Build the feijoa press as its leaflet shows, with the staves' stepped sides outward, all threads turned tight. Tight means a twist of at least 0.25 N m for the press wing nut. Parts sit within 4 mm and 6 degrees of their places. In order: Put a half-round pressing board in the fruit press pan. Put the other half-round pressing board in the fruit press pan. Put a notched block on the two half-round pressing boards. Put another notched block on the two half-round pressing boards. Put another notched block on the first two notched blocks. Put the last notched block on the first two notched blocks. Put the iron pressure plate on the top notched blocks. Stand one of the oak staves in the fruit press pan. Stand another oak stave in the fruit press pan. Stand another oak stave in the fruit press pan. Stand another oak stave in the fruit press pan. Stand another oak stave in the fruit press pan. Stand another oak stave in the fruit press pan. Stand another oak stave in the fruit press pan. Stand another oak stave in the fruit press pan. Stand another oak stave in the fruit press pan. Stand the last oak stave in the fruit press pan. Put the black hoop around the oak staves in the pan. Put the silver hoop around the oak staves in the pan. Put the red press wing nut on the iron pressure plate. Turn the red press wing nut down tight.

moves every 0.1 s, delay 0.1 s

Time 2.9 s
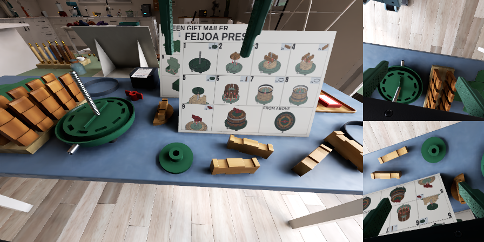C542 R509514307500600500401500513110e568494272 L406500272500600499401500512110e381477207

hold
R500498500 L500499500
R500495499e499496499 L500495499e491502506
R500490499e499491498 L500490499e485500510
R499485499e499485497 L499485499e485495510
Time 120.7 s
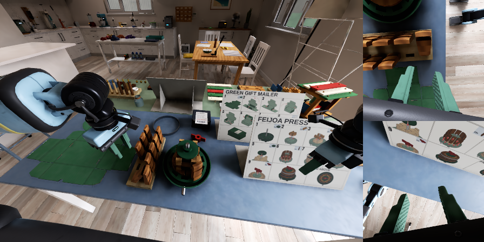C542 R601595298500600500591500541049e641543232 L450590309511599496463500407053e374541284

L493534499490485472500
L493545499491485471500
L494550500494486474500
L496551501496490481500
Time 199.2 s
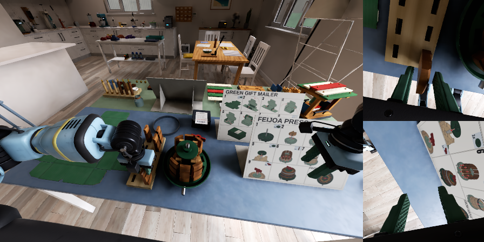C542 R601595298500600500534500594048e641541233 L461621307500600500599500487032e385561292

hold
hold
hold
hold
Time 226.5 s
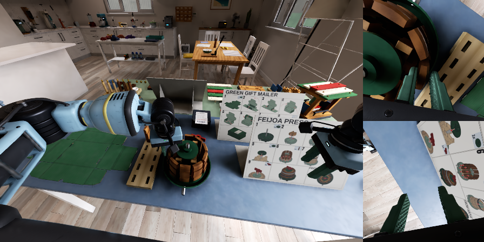C542 R601595298500600500534500594048e641541233 L485607323500600499401500483021e410548306

L483470520500504500500e488482496
L471492536500507500511
L464507545500509500500
L463514547500510500500
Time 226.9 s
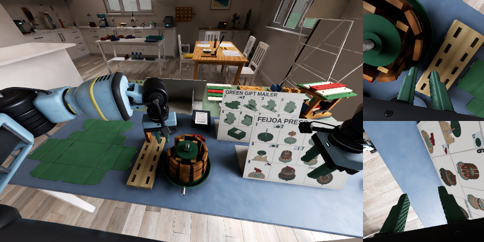C542 R601595299500600500534500594048e641541233 L477600333500600499400500490030e404545305

L463515547501510500500
L463515546501509500500
L464515544501509500500
L467514540501508500500
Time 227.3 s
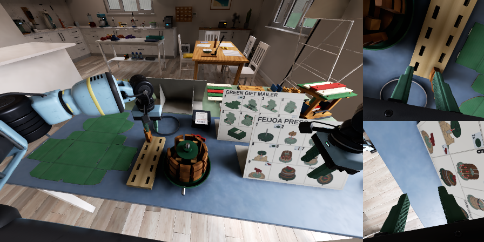C542 R601595299500600500534500594048e641541233 L459607355501600499400501506032e402548304

L476511530501506501500
L486506519501504501500
L494503509
hold
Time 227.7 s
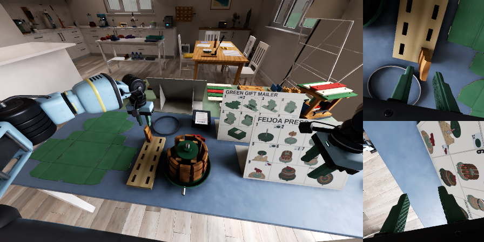C542 R601595298500600500534500594048e641541233 L451610364500600500401500513032e403550304

hold
L501500500
hold
L501505501
L500511501
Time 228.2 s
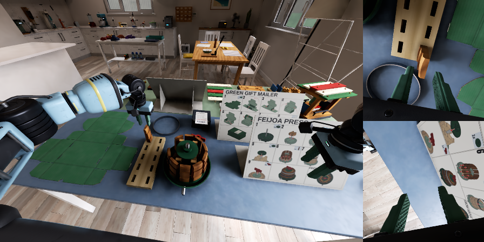C542 R601595299500600500534500594048e641541233 L451611365500600500401500513032e404550304

L500519500
L500524500
L500521500
L500514501
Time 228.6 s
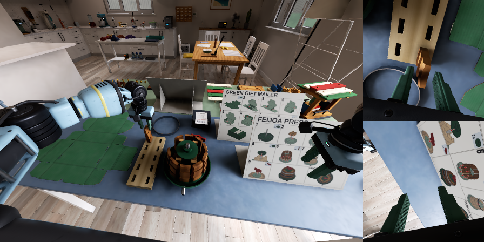C542 R601595298500600500534500594048e641541233 L452619365500600500401500513032e405554304

L500507500
hold
hold
hold
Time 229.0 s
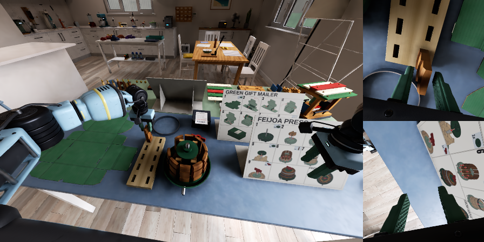C542 R601595299500600500534500594048e641541233 L452621365500600500401500513032e405555304

L500500501500500500468
hold
hold
hold
hold
